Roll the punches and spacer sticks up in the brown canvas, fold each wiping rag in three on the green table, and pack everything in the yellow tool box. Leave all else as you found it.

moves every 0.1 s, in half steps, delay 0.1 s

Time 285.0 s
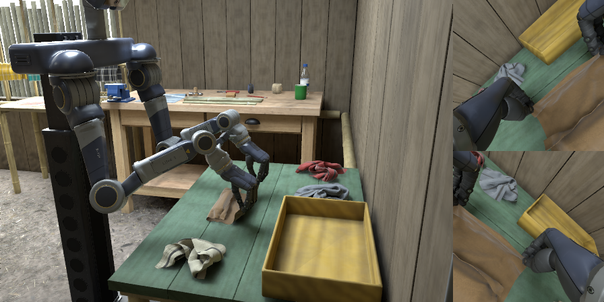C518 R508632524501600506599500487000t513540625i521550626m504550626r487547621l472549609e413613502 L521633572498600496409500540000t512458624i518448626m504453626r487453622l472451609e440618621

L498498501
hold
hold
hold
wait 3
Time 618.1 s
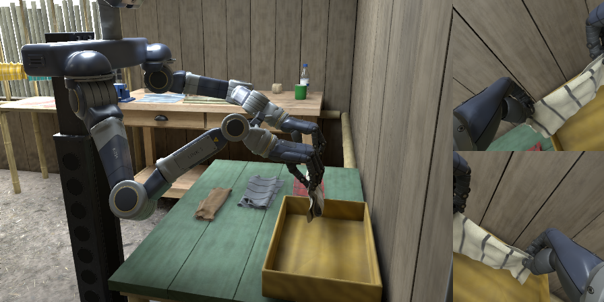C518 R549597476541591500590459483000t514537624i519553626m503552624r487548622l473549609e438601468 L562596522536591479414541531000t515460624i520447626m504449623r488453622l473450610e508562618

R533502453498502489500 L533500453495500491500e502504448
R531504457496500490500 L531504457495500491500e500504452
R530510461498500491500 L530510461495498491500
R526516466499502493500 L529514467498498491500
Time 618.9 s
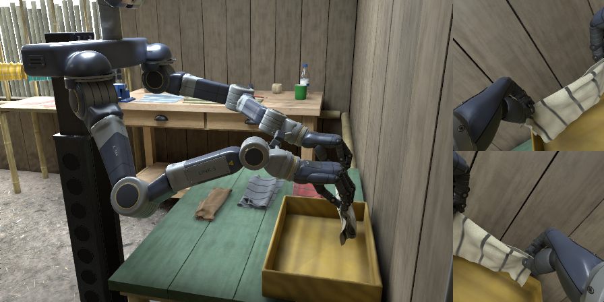C518 R562602460551586498584449482000t514537624i519553626m503552624r487548622l473549609e440598467 L576601506546585475419552528000t515460624i520447626m504449623r488453622l473450610e507565602

R524526482498500494500 L527524479498500494500
R524526482499502493500 L525524480498500494500
R524524482 L523524480498498494500
R520524483499500496500 L517522486
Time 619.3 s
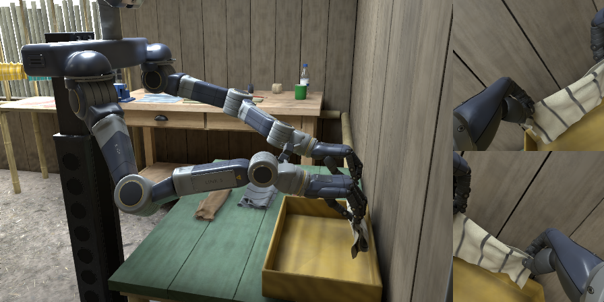C518 R568608455555583497582445482000t514537624i519553626m503552624r487548622l473549609e442597467 L582607501549583474421555527000t515460624i520447626m504449623r488453622l473450610e505568594

R514522485499500496500 L511522491499500496500
R508522493 L506520498
R503520500499500498500 L498520501
R500520503 L497520505
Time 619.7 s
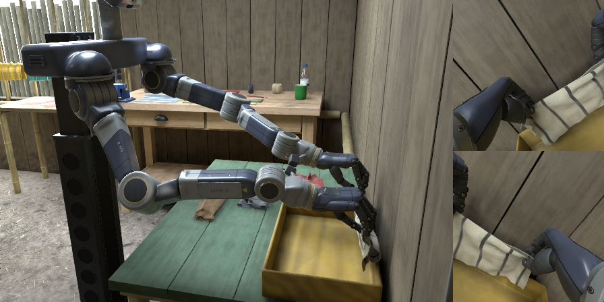C518 R572614452557582497580443482000t514537624i519553626m503552624r487548622l473549609e444595467 L585613498552582474423557527000t515460624i520447626m504449623r488453622l473450610e502571588

R495520504 L494520505498500501500e496502493
R493518504 L488518505501500504500
R488516505500500503500 L484516506502500506500
R484516506500500506500 L480516507502500506500
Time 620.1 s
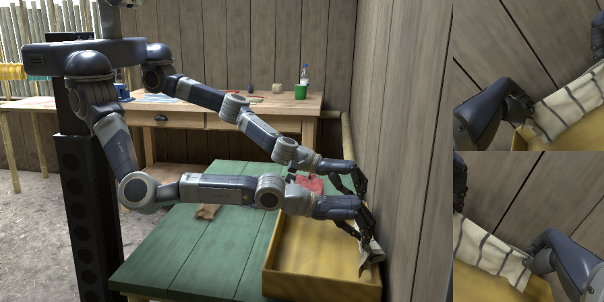C518 R572619452557582496580443483000t514537624i519553626m503552624r487548622l473549609e443596467 L584617498550583474421556527000t515460624i520447626m504449623r488453622l473450610e502571588

R481514509501500507500 L479516510502500506500
R480514507501500507500e490504495 L479516510502500506500
R480514507501500507500 L481516509502502509500
R480516507502498509500 L481516506502502509500
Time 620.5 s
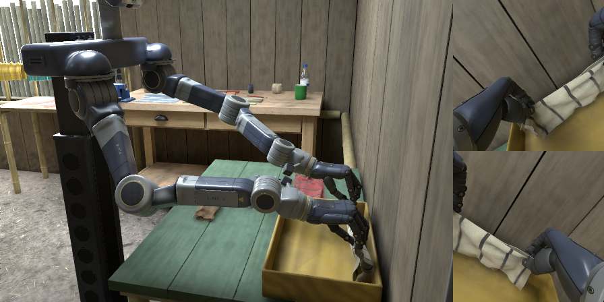C518 R568622453553585497583447482000t514537624i519553626m503552624r487548622l473549609e441598467 L579621500546585476419552528000t515460624i520447626m504449623r488453622l473450610e502573590

R481512509502498509500 L482514507504500507500
R488506505 L487510506
hold
hold
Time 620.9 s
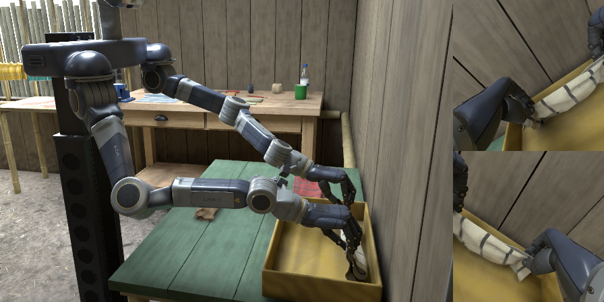C518 R565625454549587498586452482000t514537624i519553626m503552624r487548622l473549609e440599467 L577624500542588477417547529000t515460624i520447626m504449623r488453622l473450610e502574591

hold
R497498503
hold
L500496503
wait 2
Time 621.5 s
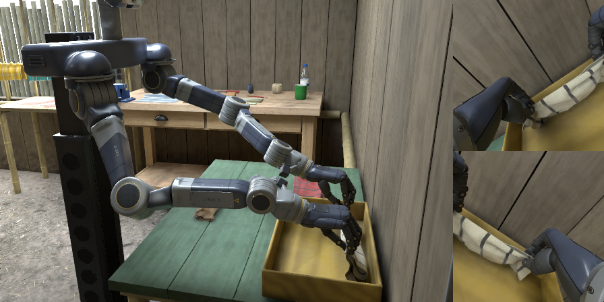C518 R565625454549587498586452482000t514537624i519553626m503552624r487548622l473549609e439599467 L577624501542588477417547529000t515460624i520447626m504449623r488453622l473450610e502574591

hold
R493504504501500504500 L491506505501500504500
R484512506502500509500 L482514507502500509500
R480516507501500510500 L480518507502502509500
R480516507501500510500 L480516507502502509500
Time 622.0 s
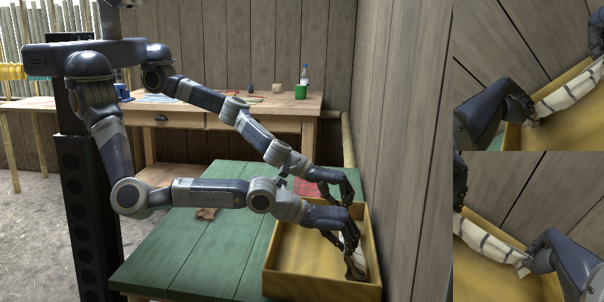C518 R563627454546589499587454482000t514537624i519553626m503552624r487548622l473549609e439599467 L575626501539589478415544530000t515460624i520447626m504449623r488453622l473450610e502574592

R482516507501498510500 L482516507504500510500
R482514507501498510500 L482516507505500509500
R484514506501500510500 L484518506504500507500
R484516506502500509500 L484516506502500509500e500498497
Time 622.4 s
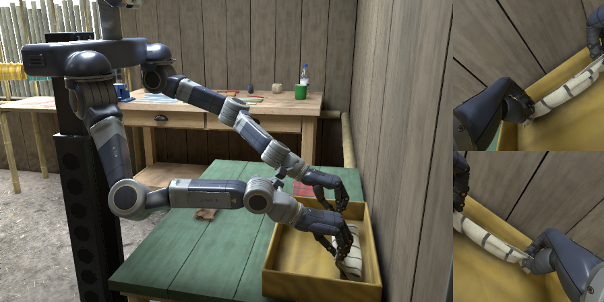C518 R559631455539592500591461482000t514537624i519553626m503552624r487548622l473549609e438600467 L571630502533592480413538532000t515460624i520447626m504449623r488453622l473450610e502575593

R484514506502498509500 L484516506502502509500
R486514505501498510500 L487514506504502507500
R487514506501500510500 L487516506504500507500
R487514506501500510500 L487516506502500509500
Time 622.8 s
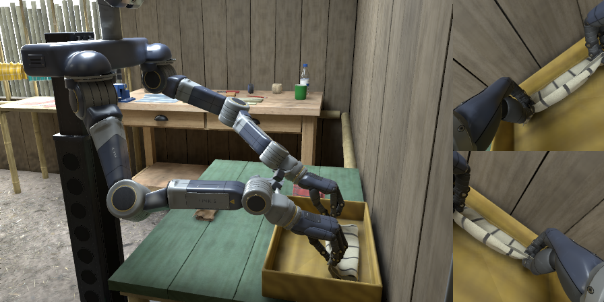C518 R556634456533594502593468482000t514537624i519553626m503552624r487548622l473549609e437600467 L568634503527595482411532533000t515460624i520447626m504449623r488453622l473450610e502575593

R487514506501500507500 L485516507502500509500
R486514505501500507500 L487514506504500507500
R486512505501498507500 L486512505502500506500
R488508505501498507500 L488510505502500506500
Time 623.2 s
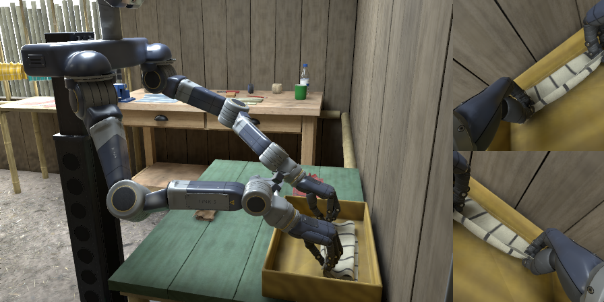C518 R553638457527596502595474482000t514537624i519553626m503552624r487548622l473549609e437601467 L565638504521596485409526534000t515460624i520447626m504449623r488453622l473450610e502576593

R491506505501500507500 L491508505502502506500
R494504502 L493506504501502504500
R496502501500500503500
R497500503
